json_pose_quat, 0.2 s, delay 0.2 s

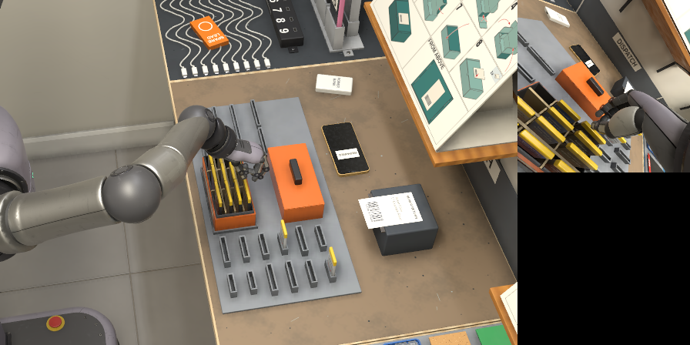R 546 9 115, 3 -2 -100, 100 -1 3, 7, tips 13 32 105, 18 52 105, 3 52 105, -9 32 49. Base. Camera 309 -1100 1433, 15 64 -76, 98 -20 3
{"arm": {"position": [0.546, 0.009, 0.115], "rotation": [0.016, 0.711, 0.703, 0.004], "gripper": 0.007, "thumb": [0.013, 0.032, 0.105], "index": [0.018, 0.052, 0.105], "middle": [0.003, 0.052, 0.105], "ring": [-0.009, 0.032, 0.049]}, "base": [0.000, 0.000, 0.000]}

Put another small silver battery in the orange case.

{"arm": {"position": [0.592, -0.087, 0.110], "rotation": [0.003, 0.710, 0.705, 0.003], "thumb": [0.013, 0.033, 0.105], "middle": [0.004, 0.052, 0.105]}}
